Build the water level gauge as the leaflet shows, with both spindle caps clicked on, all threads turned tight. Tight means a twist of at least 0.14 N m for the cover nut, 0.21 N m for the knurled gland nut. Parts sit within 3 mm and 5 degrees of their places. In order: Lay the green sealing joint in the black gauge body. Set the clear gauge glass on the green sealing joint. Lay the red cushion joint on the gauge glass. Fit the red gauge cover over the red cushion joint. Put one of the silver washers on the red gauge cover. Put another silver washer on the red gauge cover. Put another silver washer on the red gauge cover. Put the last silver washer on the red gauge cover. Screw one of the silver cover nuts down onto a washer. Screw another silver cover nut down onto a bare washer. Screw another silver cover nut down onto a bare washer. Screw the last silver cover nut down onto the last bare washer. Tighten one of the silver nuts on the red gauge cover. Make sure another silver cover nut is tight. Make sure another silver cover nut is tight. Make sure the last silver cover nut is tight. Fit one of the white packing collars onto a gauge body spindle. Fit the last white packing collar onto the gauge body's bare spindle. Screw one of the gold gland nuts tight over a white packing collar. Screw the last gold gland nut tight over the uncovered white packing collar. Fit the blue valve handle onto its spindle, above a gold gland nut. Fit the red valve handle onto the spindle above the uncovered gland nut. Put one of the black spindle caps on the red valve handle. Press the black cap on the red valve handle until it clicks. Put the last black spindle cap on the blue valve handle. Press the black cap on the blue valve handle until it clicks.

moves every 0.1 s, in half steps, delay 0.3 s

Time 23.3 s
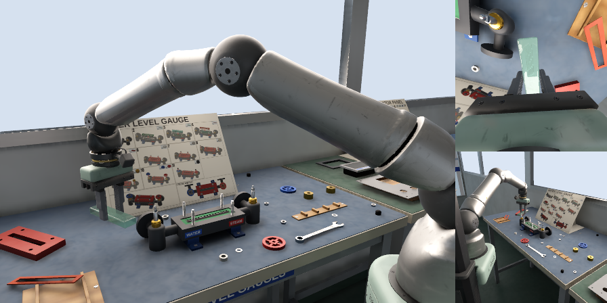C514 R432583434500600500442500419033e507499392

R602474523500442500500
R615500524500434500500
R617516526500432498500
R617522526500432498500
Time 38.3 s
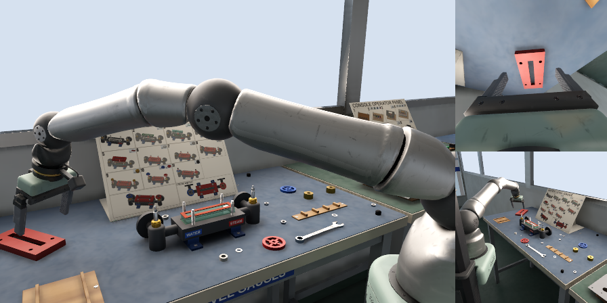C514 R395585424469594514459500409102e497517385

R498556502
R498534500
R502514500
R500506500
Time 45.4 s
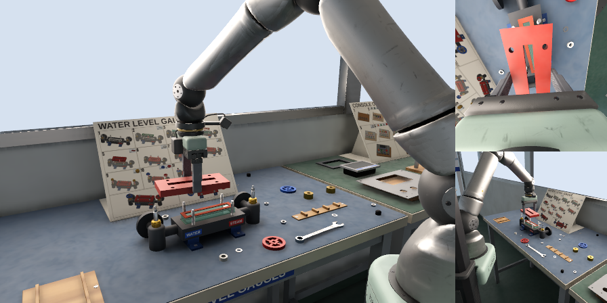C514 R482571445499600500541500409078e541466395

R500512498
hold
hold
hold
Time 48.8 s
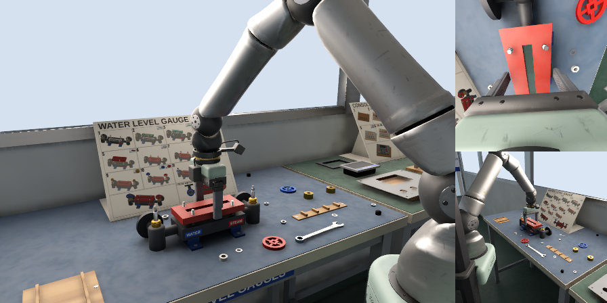C514 R489588446500600500549500413092e539470401

R551462439500514498472
R566484426500520500500
R571512421500522500490
R557538437500518500500
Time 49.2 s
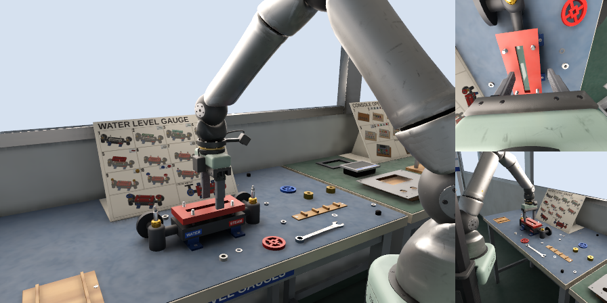C514 R493580441500600500546500411054e544465396

R534554459500512498500
R516552482
R505540493
R502522500
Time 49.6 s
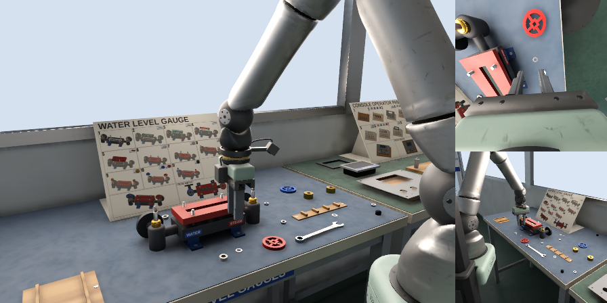C514 R506585426499600501532501405030e552458387

R500506502
R500500500
hold
hold
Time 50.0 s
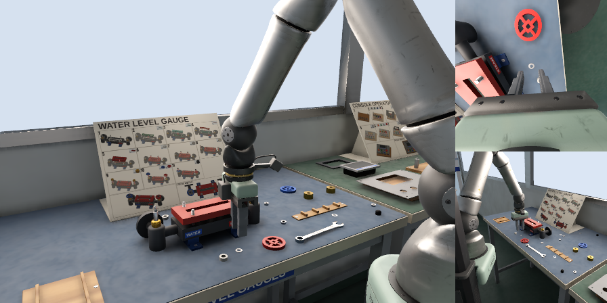C514 R508592425500600500531500405030e548460389

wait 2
R500516500
R500534498
R498546498e469522517
R498548498e468524519
R500538500e478520518
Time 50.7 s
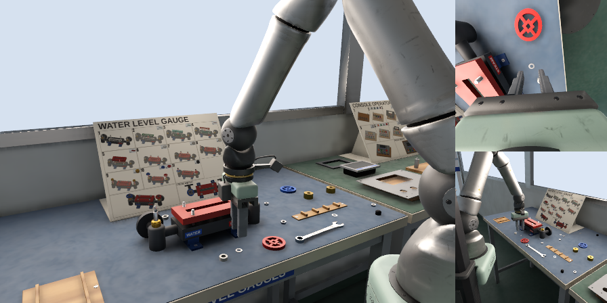C514 R508593425500600500531500405030e547461390

R500524502e487512511
R500512500e494506505
Re498502502
R500502500500500500479
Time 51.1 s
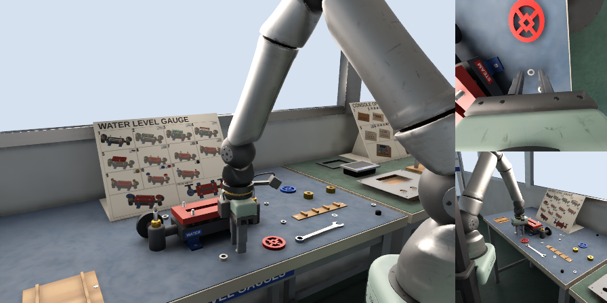C514 R508603425501600500531500405030e541466394

hold
hold
hold
hold
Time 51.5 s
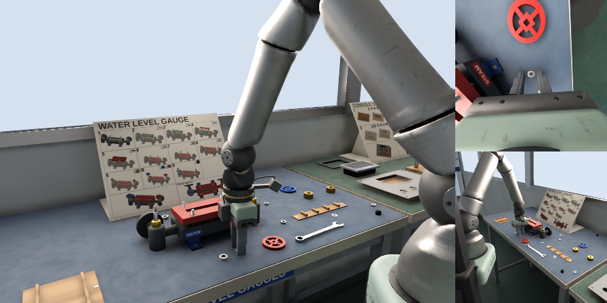C514 R507604425500600500531500405014e540466395

hold
R500478500
R494450501
R480422506
R461406514
R436410522498500500500
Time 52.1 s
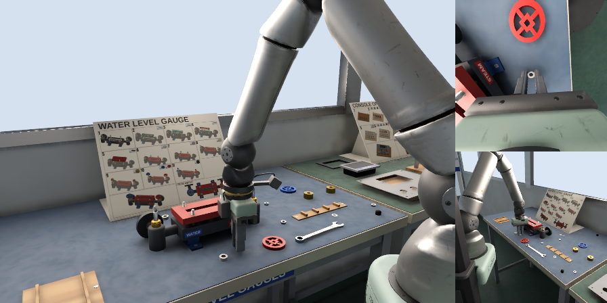C514 R507601425500600500531500405014e541466394

R414426528
R408450528
R416470526
R443496519
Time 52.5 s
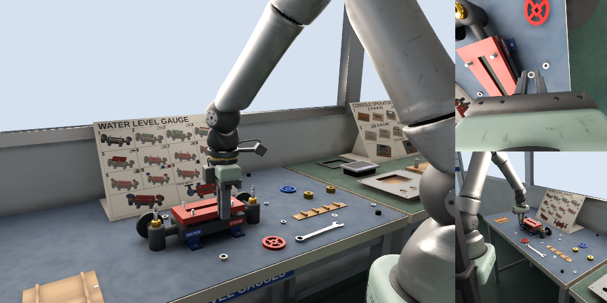C514 R496582428500600500531500405014e547460387

R471514511
R488512503
hold
hold
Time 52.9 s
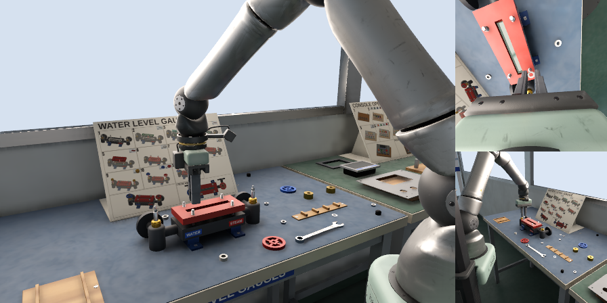C514 R481577433500600499531499405014e540464390

hold
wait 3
R502510502
R504520502
R502520500
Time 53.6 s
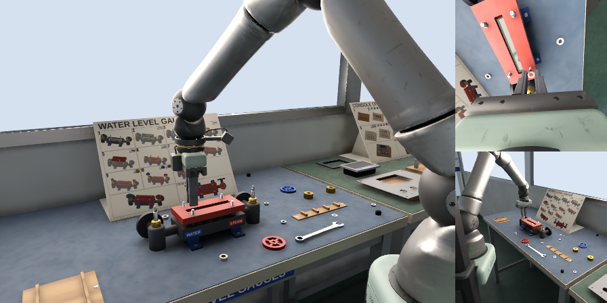C514 R480578433500600500531500405014e539465390

R500514500
R500510500
R498506502
R498502500
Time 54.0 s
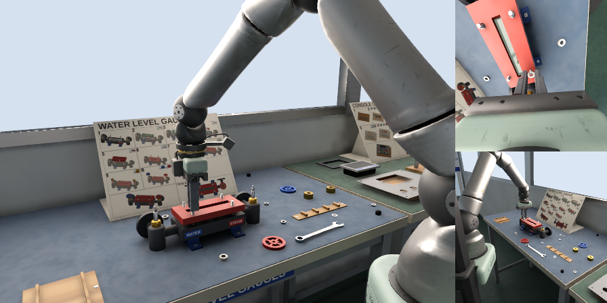C514 R481581434500600500531500405014e538466391

R500500498
R502502498
hold
hold
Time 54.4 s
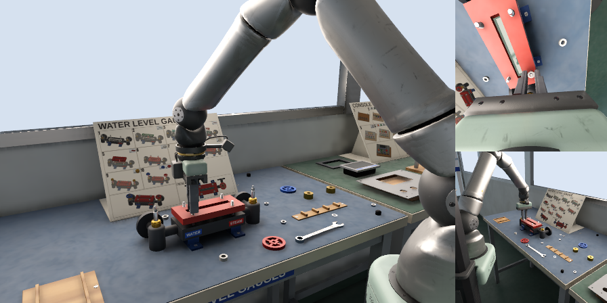C514 R480583434500600500531500405014e537467392

R502500502
hold
R500500500
hold
hold
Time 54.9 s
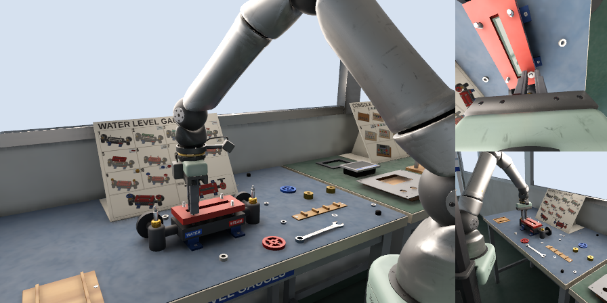C514 R481583434500600500531500405014e537467392

R500510500
R500516500502500500511
R500512500
R500504500500500500500
R500502500
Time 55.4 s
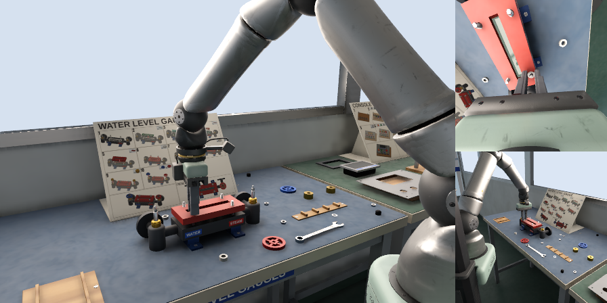C514 R481584434500600500531500405019e537467392

hold
hold
R503480506
R508460517
R522456546
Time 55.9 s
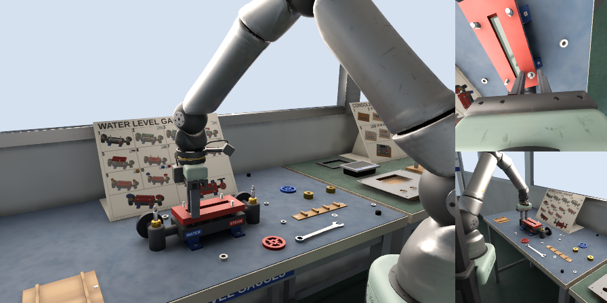C514 R481585434500600500531500405025e536468392

R535466575
R545482598
R552496606500500500503
R552506610
